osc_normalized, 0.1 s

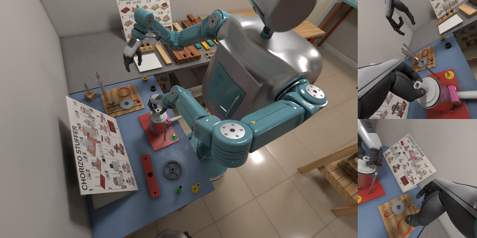R 447 -330 262, 0 0 -100, 90 43 0, 36, tips 15 12 124, 15 81 126, 6 44 74. L 409 -88 176, 2 -1 -100, -55 84 -2, 15, tips 15 -33 124, 22 -61 125, 4 -63 125. Base. Camera 583 363 840, -31 -47 -83, -90 42 10

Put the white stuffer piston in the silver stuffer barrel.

[0.000, 0.000, 0.000, 0.000, 0.000, 0.000, 0.25, 0.000, 0.000, 0.000, 0.000, 0.000, 0.000, 0.000, 0.000, 0.000, 0.000, 0.001, -0.005, 0.000, 0.000, 0.000, 0.99, 0.000, 0.000, 0.000, 0.000, 0.000, 0.000, 0.000, 0.000, 0.000, 0.000, 0.000, 0.000]
